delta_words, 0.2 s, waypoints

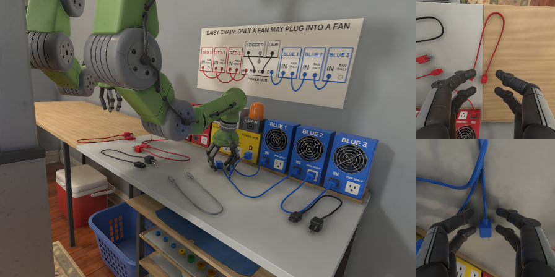R 78 324 848, -4 98 17, -97 0 -26, 37, tips 19 -26 146, 18 26 147, -18 26 147, -18 -26 146. L -438 188 1120, 5 100 7, -76 0 66, 34, tips 18 25 147, 18 -25 147, -18 -25 147, -18 25 147. Base. Camera 344, 2 26 97, 100 -9 0

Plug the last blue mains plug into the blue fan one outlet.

R right 1 down 1 close 1t500501500i500498500m500498500r500501500 L right 0 open 1t500500501i500500500m500500500r500500500 B500500500
